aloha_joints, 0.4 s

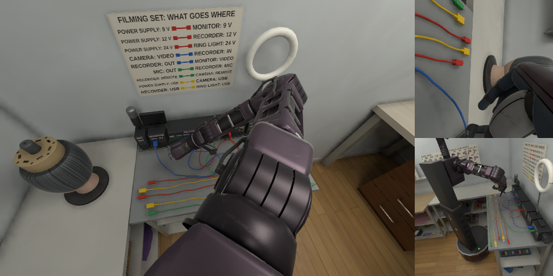R joints 6 83 -53 107 24 6 -17, 395 -319 112, 64 -14 -76, 24 97 3, 11, tips 13 23 104, 12 56 105, 5 36 63, -8 34 55, -18 33 50. Torso joints 734. Base. Head -59 52. Camera 88 -68 698, 31 -53 -79, -86 -51 0
[0.110, 1.442, -0.932, 1.870, 0.425, 0.106, -0.302, 0.14, 0.013, 0.023, 0.104, 0.012, 0.056, 0.105, 0.005, 0.036, 0.063, -0.008, 0.034, 0.055, -0.018, 0.033, 0.050, 0.734, 0.000, 0.000, 0.000, -1.038, 0.908]

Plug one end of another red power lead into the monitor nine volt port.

[0.712, 1.397, -1.511, 1.780, -0.200, 0.296, 0.236, 0.14, 0.013, 0.022, 0.104, 0.012, 0.056, 0.105, 0.005, 0.036, 0.063, -0.008, 0.034, 0.056, -0.018, 0.033, 0.049, 0.734, 0.000, 0.000, 0.000, -1.037, 0.908]
